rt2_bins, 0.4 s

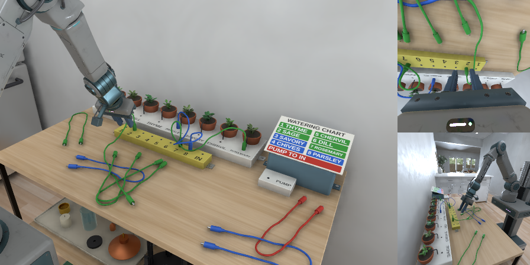R 621 84 101, 50 13 -86, -26 97 0, 29. Base. Camera -76 -588 625, 75 42 -51, 51 -86 4

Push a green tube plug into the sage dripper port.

0 113 116 133 120 153 142 175 128 128 128
